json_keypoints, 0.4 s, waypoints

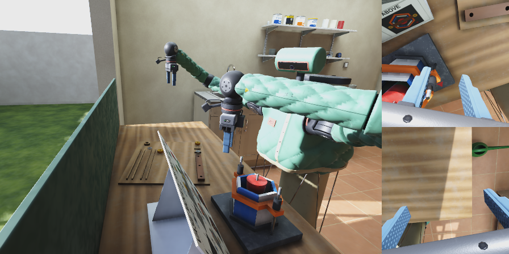R 568 -558 1175, 0 0 -100, 0 -100 0, 110. L 613 231 1055, 0 0 -100, -69 -72 0, 44. Camera 991 786 1344, -37 -87 -32, -92 38 3
{"right": {"points": [568.3, -557.7, 1294.7, 568.1, -492.7, 1174.6, 568.0, -622.7, 1174.7]}, "left": {"points": [612.7, 230.7, 1175.0, 590.6, 207.7, 1055.1, 634.5, 253.8, 1055.0]}}

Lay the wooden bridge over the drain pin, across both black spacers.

{"right": {"points": [568.4, -557.7, 1294.5, 568.2, -492.8, 1174.4, 568.2, -622.8, 1174.5]}, "left": {"points": [618.4, 157.4, 1133.0, 587.9, 145.8, 1013.2, 647.5, 168.3, 1012.8]}}
